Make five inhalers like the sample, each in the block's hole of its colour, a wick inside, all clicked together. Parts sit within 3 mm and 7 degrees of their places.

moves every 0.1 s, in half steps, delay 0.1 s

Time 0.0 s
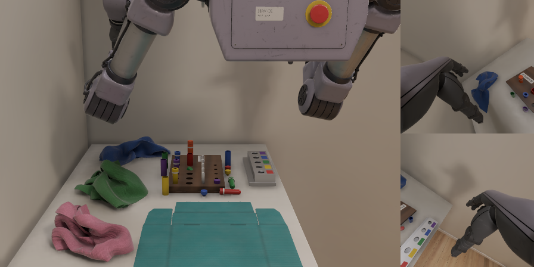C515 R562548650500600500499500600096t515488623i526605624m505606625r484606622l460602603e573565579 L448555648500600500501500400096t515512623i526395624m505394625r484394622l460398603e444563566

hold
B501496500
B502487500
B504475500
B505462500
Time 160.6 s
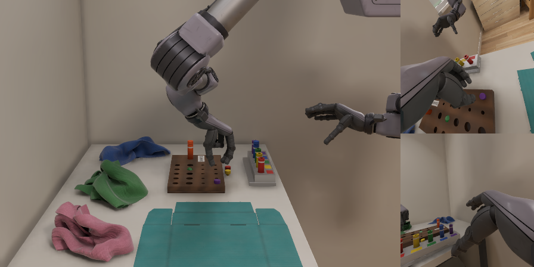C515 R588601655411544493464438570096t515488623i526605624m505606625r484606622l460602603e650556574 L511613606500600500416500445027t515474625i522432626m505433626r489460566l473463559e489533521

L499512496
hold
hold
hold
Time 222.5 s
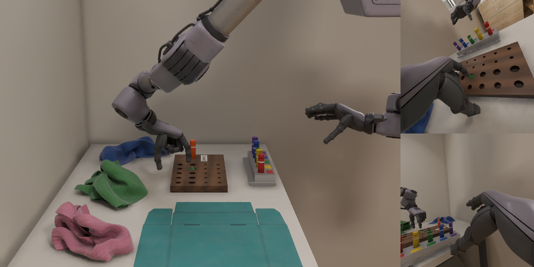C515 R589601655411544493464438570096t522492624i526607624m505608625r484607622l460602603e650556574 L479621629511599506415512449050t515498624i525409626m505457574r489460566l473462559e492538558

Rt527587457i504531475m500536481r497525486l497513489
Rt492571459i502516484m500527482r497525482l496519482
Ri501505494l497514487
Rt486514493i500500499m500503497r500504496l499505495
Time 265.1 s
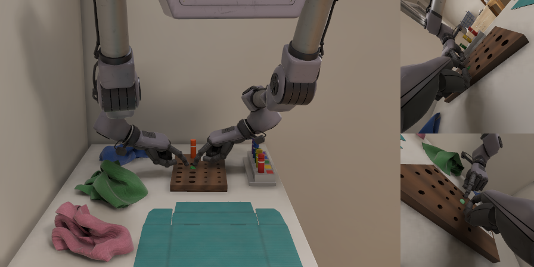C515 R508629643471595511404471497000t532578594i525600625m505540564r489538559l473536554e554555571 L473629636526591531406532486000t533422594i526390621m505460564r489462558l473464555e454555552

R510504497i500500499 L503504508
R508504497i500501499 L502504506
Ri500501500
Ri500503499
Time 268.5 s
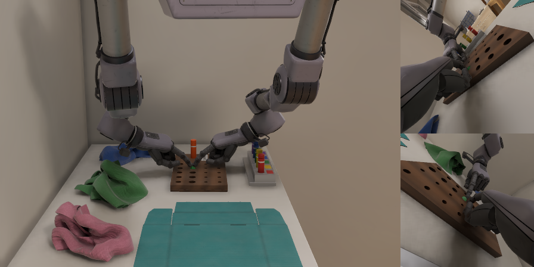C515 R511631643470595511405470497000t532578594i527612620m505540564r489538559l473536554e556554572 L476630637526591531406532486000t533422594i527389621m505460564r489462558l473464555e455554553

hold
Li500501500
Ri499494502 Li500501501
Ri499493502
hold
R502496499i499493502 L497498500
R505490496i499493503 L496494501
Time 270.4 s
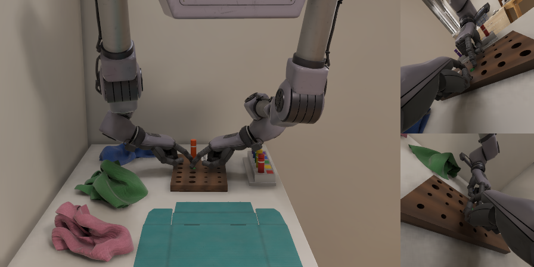C515 R508630630470595512408468522000t532578594i526610622m505540564r489538559l473536554e554561549 L479630638533593516412536469000t533422594i526390621m505460564r489462558l473464555e454551560

R498506504 L505506494
R501504504 L501504494
R501502504 L498504497
hold
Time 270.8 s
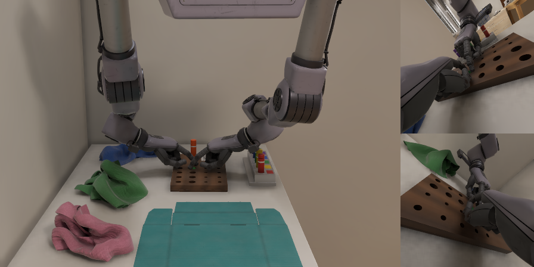C515 R507631631470595512408468523000t532578594i526610622m505540564r489538559l473536554e554560550 L480631636534593514413536468000t533422594i526390621m505460564r489462558l473464555e455551559

R501500502
hold
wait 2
R501500502 L499500498
R502502503
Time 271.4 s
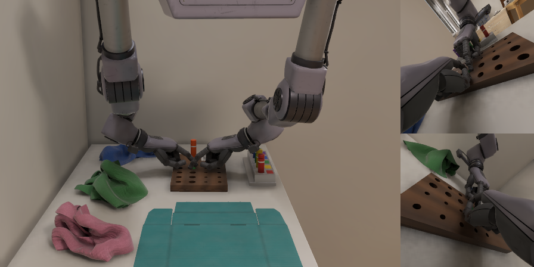C515 R507631631470595513408468523000t532578594i526610621m505540564r489538559l473536554e554560550 L480632636534593514413536468000t533422594i526390621m505460564r489462558l473464555e455551559

hold
R500500503 L499500498
hold
hold
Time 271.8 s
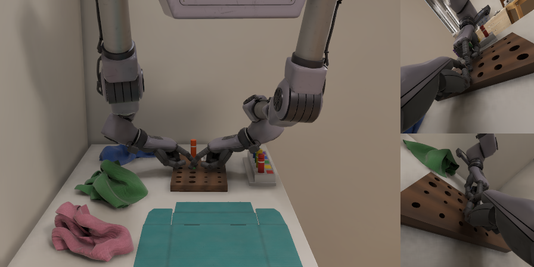C515 R507631632470595513408468523000t532578594i526610621m505540564r489538559l473536554e554560551 L480632636534593514413536468000t533422594i526390621m505460564r489462558l473464554e455551559

L500500500
hold
hold
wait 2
R500504500 L500502500
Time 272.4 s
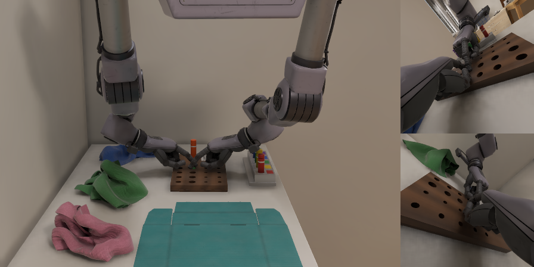C515 R507631632470595513408468523000t532578594i526610621m505540564r489538559l473536554e554560551 L480632636534593514413536468000t533422594i526390621m505460564r489462558l473464555e455551559

R500506500 L500506500
R500508500 L500508500
R500510500 L499508498
R501510502 L499510498
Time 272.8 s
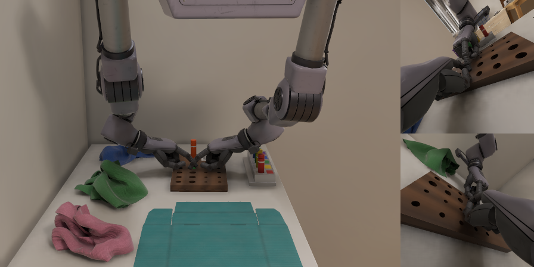C515 R507632632470594513408468523000t532578594i527612621m505540564r489538559l473536554e554560551 L480633636534593514413537468000t533422594i527389621m505460564r489462558l473464555e454551560

R501512502i500497501 L498510497
R501510502i500496501 L499510496i500503501
R501510502i499494502 L500510493i500505502
R501508502i499495502 L500508493t500502502
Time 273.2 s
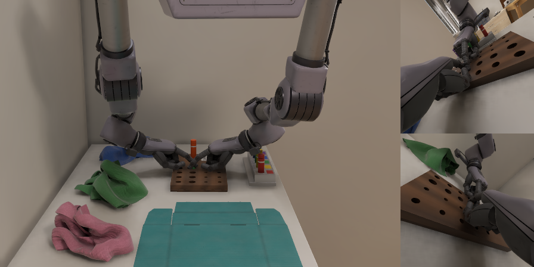C515 R507633633469594513409467523000t532578594i527614619m505540564r489538559l473536554e555560552 L479633636535593515413537468000t533420593i527386620m505460564r489462558l473464555e454550560

Lt500502503i499506502
R503504500 L500506493t500503503i499507503
R501502502t501499502i499494503 L501502494i499508503
R500500500i499493503 L499500496t500503503
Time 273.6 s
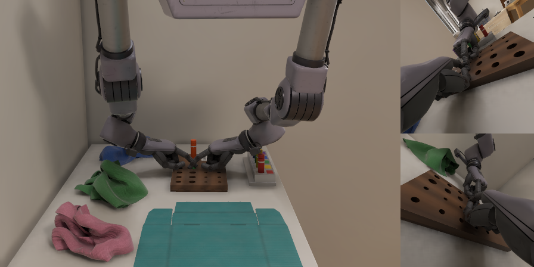C515 R508633633469594513408467522000t532578594i527615619m505540564r489538559l473536554e555560553 L479633635534593515413537468000t533421593i527387620m505460564r489462558l473464555e454551560

R500496500i499492503 L499498496t500503503i499508503
R500496500i499491504 L499498496i499508503
R501496502t499500499i499491504 L499496496t500501501
R503494500i499491503 L498496497t500499499i499508502
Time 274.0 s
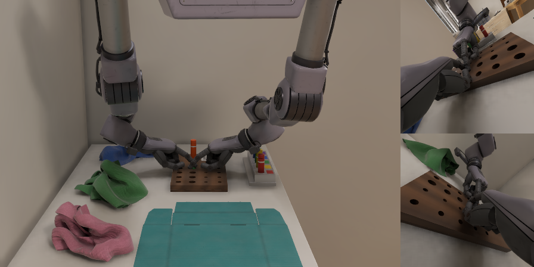C515 R507632633470594512408467523000t533578595i527612621m505540564r489538559l473536554e554560552 L480632635534593515413537467000t533424596i527389621m505460564r489462558l473464554e454552558

R503494500 L498496497
R503494500 L499496498
R501494502i499493502 L499494498t500499499
R501492502i499495502 L499492498
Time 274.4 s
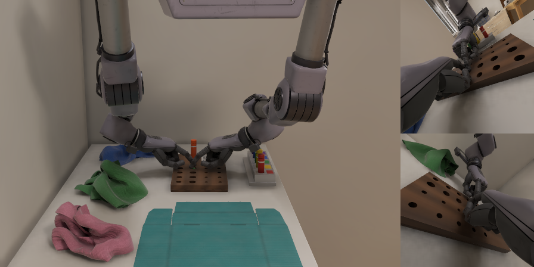C515 R507631633470595512408468523000t532578594i526608622m505540564r489538559l473536554e554560551 L479631635534593514413537468000t533423595i526392622m505460564r489462558l473464555e455552557

R501490502 L499492498
R503490500i500498501 L502490499
R502490499i500498500 L502488499
R505490496i500498500 L505490496
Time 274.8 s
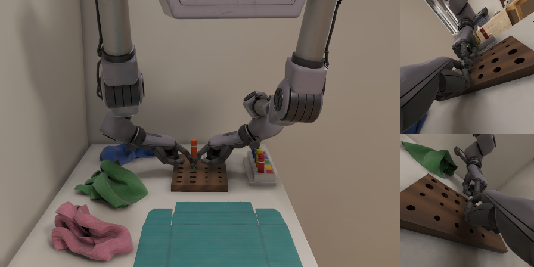C515 R508629633470595513408468523000t532578594i526604624m505540564r489538559l473536554e554560550 L479629635534593514413536468000t533422595i526396623m505460564r489462558l473464555e455553555

R509490491i500504498 L509492491i501495499
R515494487i501507498 L515494487i501494499
R517498483 L519498481
R517502483 L519502481i500498499
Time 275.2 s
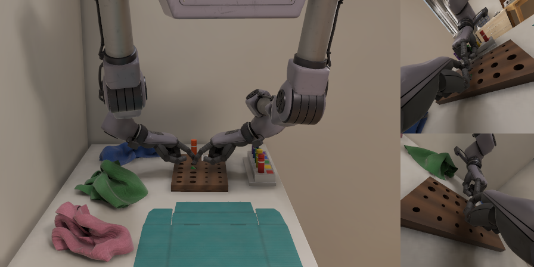C515 R510627631470595513408468523000t532578594i526608622m505540564r489538559l473536554e555561548 L481627633533593514413536468000t533422595i526391622m505460564r489462558l473464554e457555552

R512502486 L515502487i500499499
R507502492 L508502494
Ri500501499
L500500500i500499500
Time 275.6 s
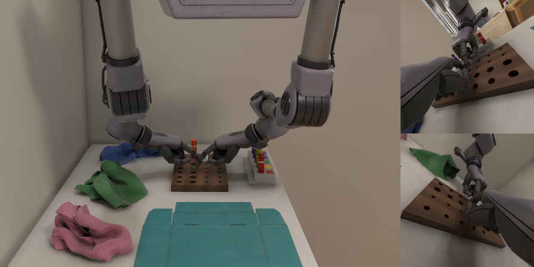C515 R512627628470595513408468523000t532578594i526609622m505540564r489538559l473536554e557561545 L484628630534593514413536468000t533422595i526390621m505460564r489462558l473464555e460556549

Ri500502499 Li500499500
Ri500501500
hold
Ri500501500
hold
R500500500 L498500501
R502500496 L493500510
R501498492 L484498522
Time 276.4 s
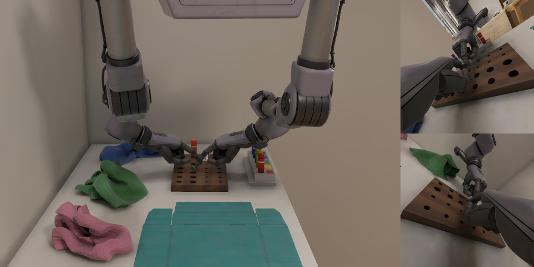C515 R512627628470595513408468523000t532578594i527611621m505540564r489538559l473536554e557561545 L484628630534593514413537468000t533422595i527389621m505460564r489462558l473464555e460556549

R503498483i500499500 L473496534
R501498482 L471498538i500501500
R502500486 L478498528
hold
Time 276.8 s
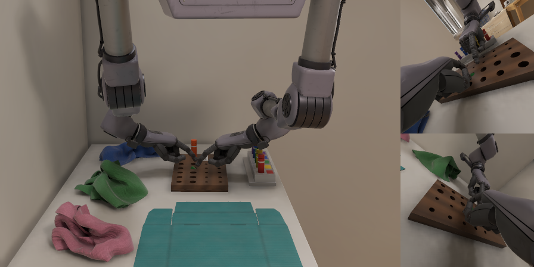C515 R513627625470595513408468523000t532578594i526610621m505540564r489538559l473536554e558562542 L479627636534593514413537468000t533422595i526390621m505460564r489462558l473464555e455553556

R500500497
hold
L501500502
hold
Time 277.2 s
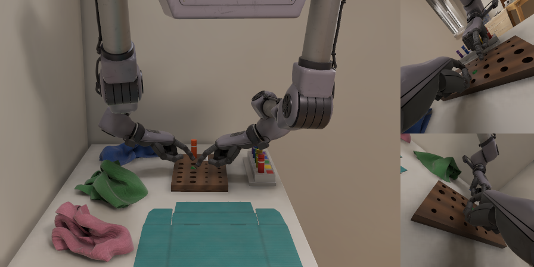C515 R513627625470595513408468523000t532578594i526610621m505540564r489538559l473536554e558562541 L478627638534593514413536468000t533422595i526390621m505460564r489462558l473464554e454552558

hold
L500488500
L500476500497498500500
L498470507486486495500
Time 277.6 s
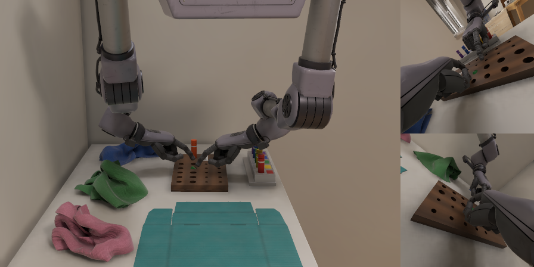C515 R513627625470595513408468523000t532578594i526610621m505540564r489538559l473536554e558562541 L478627638534593514413536468000t533422595i526390621m505460564r489462558l473464555e455552558

L495472514472472488500
L493470520463462483500
L493470520457458482500
L493470520456456480500
